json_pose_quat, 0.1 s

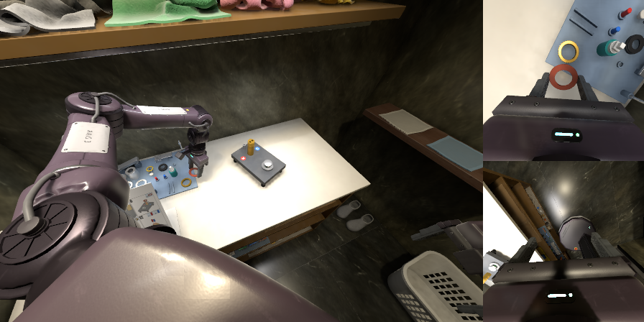R 355 -300 294, 0 0 -100, -87 -50 0, 110. L 420 452 68, -23 16 -96, 27 96 9, 56. Base. Camera 123 37 687, 56 31 -77, 48 -88 0
{"right": {"position": [0.355, -0.300, 0.294], "rotation": [0.000, 0.866, -0.499, 0.001], "gripper": 0.110}, "left": {"position": [0.420, 0.452, 0.068], "rotation": [0.126, -0.132, -0.981, -0.062], "gripper": 0.056}, "base": [0.000, 0.000, 0.000]}

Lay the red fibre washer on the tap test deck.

{"left": {"position": [0.437, 0.439, 0.083], "rotation": [0.083, -0.193, -0.977, -0.045], "gripper": 0.046}}
